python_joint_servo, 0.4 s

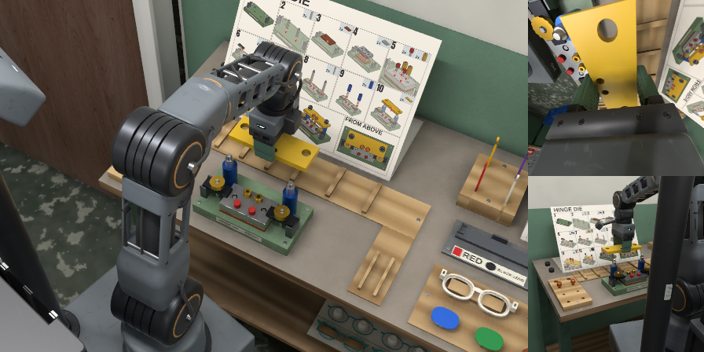R joints -12 4 111 0 65 90, 431 80 137, 0 0 -100, 98 22 0, 58. Torso joints 360. Base. Camera -248 -487 1152, 47 41 -78, 67 -74 1
arm.servo_j([-0.216, 0.071, 1.933, -0.005, 1.137, 1.567])
arm.gripper.move(0.058)
torso.move(0.360)
base.move(0.000, 0.000, 0.000)

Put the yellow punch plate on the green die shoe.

arm.servo_j([-0.214, -0.004, 2.017, -0.005, 1.127, 1.565])
arm.gripper.move(0.048)
